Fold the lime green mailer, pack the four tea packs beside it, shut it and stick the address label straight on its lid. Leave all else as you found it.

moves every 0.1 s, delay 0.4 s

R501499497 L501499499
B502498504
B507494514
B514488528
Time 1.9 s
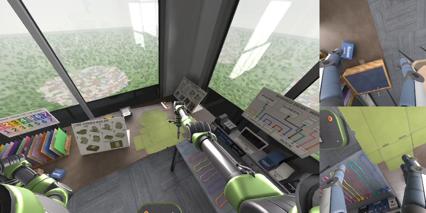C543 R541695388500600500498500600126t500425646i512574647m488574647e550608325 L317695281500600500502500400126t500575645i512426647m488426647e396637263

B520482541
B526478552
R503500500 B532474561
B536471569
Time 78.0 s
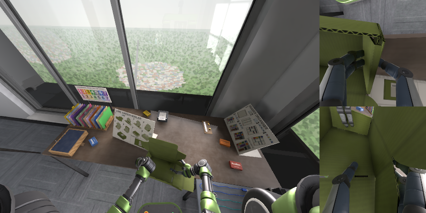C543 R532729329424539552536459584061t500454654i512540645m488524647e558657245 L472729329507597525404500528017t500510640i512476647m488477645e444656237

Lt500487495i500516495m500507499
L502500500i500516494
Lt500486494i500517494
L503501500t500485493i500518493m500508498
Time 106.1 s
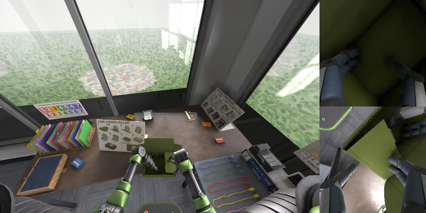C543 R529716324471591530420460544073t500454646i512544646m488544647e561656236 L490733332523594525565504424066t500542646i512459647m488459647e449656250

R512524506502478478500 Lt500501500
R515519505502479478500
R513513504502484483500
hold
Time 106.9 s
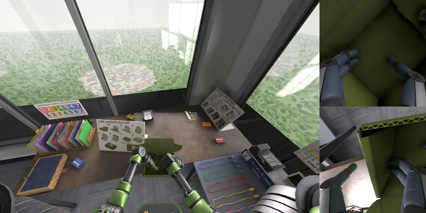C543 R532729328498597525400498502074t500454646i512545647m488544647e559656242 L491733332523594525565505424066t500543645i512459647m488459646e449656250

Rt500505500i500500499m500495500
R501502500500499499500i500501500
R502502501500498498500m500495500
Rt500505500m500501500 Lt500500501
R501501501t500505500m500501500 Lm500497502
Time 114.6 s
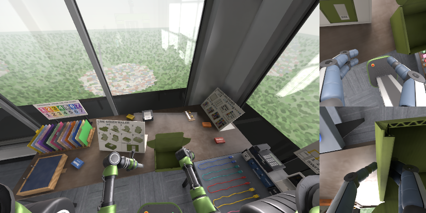C543 R560730344497597525401500489004t500504643i512525645m488525646e558656245 L460705321515594530597492475067t500542645i512459647m488459647e451655223

R527498536501497499500
R522498530t500512493i500488496m500483494
R517498524
R511499516500499500500
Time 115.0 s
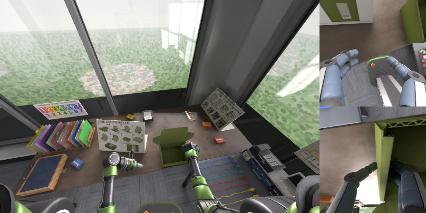C543 R571730357495597525401499484004t500504643i512525645m488525646e558656256 L460705320515594530597493476067t500542645i512459647m488459647e451655223

R506499509
hold
hold
hold
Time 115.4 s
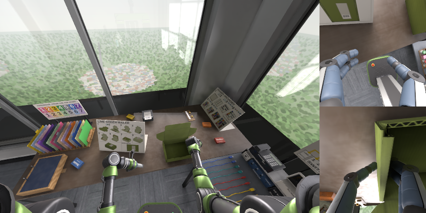C543 R577730366495597525402500481004t500504643i512525645m488524645e559654265 L460705320515594530597493476067t500542645i512459647m488459647e451655223

hold
hold
R500499499
R500498498
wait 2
R500499499
Rt500512494i500487496
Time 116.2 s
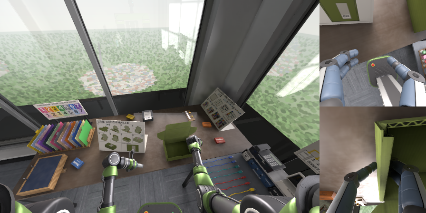C543 R578730367495597525402500481004t500504643i512525645m488524645e559654266 L460705320515594530597493476067t500542645i512459647m488459647e451655223

hold
Rt500509495i500490497m500487496
R499499499t500504498i500496499m500495499
Rt500500499i500501500m500501500
Rt500498500i500502500m500502500
Rt500497500i500503500m500503500
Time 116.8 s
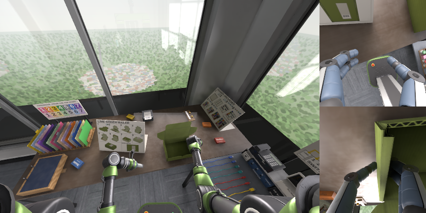C543 R578730367495597525402500481005t500503644i512525645m488525646e559654266 L460705320515594530597493476067t500542645i512459647m488459647e451655223

Rt500496500i500504500m500503500
Rt500483500i500508500m500507500
Rt500478501i500506501m500505500
Rt500481501i500502501m500502500
Rt500489501i500498501m500498501
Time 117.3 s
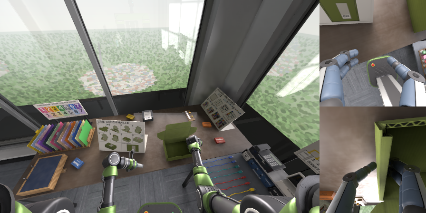C543 R578730367495597525402500481011t500500644i512529645m488528646e559654266 L460705320515594530597493476067t500542645i512459647m488459647e451655223

Ri500495501m500495501
Ri500494501m500494501
Ri500493500m500493500
Ri500493500
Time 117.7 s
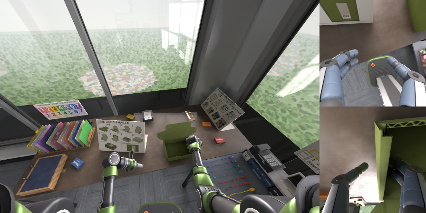C543 R578730367495597525402500481037t500478645i512533646m488532646e559654266 L460705320515594530597493476067t500542645i512459647m488459647e451655223

Rm500496500
Rt500499500
hold
R497498497
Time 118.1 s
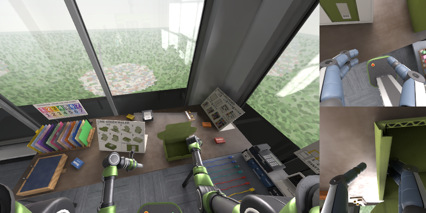C543 R578730367495597525402500481032t500477645i512526647m488525647e559654266 L460705320515594530597493476067t500542645i512459647m488459647e451655223

R494497496500501500500
R491493494
R491489494500502500500
R494489495
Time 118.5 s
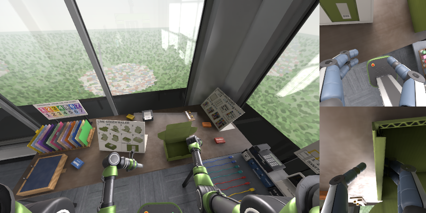C543 R577729367495597525402500481030t500476645i512523647m488523647e559654266 L460705320515594530597493476067t500542645i512459647m488459647e451655223

hold
hold
hold
hold
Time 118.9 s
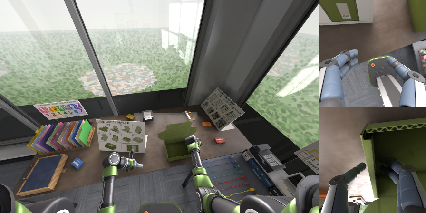C543 R575727365496597525401500483030t500476645i512523647m488523647e558654264 L460705320515594530597493476067t500542645i512459647m488459647e451655223

R502484501t500503500i500496500m500496500
R504469501500499501500t500504500i500495500m500494500
R505457501499500507500t500504500i500495500
R504457500498501515500t500504500i500495500m500494500
R500466501495501524500t500504500i500495500m500494500
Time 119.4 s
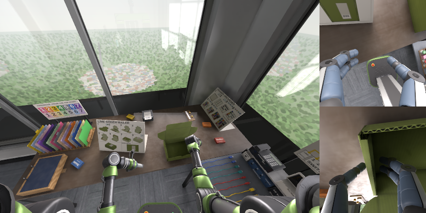C543 R575726365495597525401500483030t500476645i512523647m488523647e558654263 L460705320515594530597493476067t500542645i512459647m488459647e451655223

R495479502493500530500t500504500i500495500m500494500 L500500499
R489493501491498534500t500504501i500495500m500494500
R485503499489498533500t500504501i500495500m500494500
R487510498492498524500t500505500i500495500m500494500
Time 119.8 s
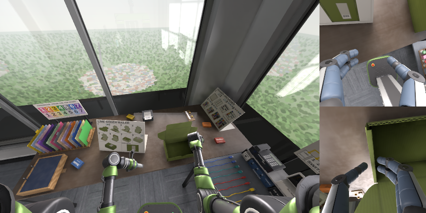C543 R576714366487596524402491484018t500481645i512517647m488516647e560654264 L460705320515594530597493476067t500542645i512459647m488459647e451655223

R492514499495499514500t500506500i500494500m500494500
R496518498t500506500i500494500
R499520498t500506500i500495500
R499520498t500503499i500497499m500497499
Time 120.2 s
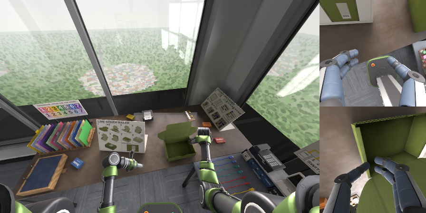C543 R572712366454588514412456485007t500486646i512511647m488509647e564652272 L460705320515594530597493476067t500542645i512459647m488459647e451655223

R499520498t500506497i500492496m500492496
R499521498t500508495i500487494m500488494
R498521498t500515490i500479489m500479488
R497520497t500507496i500484492m500484492
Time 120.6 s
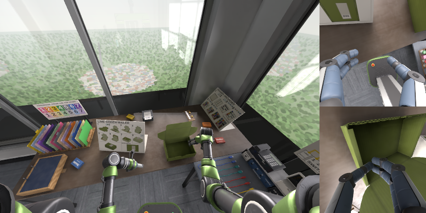C543 R570717366447584511416448486000t500497644i512506647m488505647e565651274 L460705320515594530597493476067t500542645i512459647m488459647e451655223

Rt500499502i500490496m500490496
Rt500490507i500497500m500497500
Rt500486508i500500501m500500501
hold
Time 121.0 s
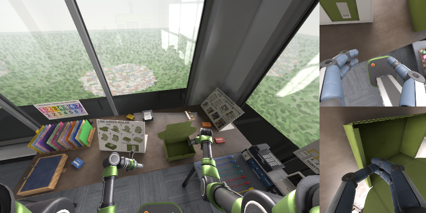C543 R571719368448584512415449486000t500508636i512502645m488502645e565651276 L460705321515594530597493476067t500542645i512459647m488459647e451655224

Ri500499500
Rt500487507m500499500
hold
Rt500486506i500499500
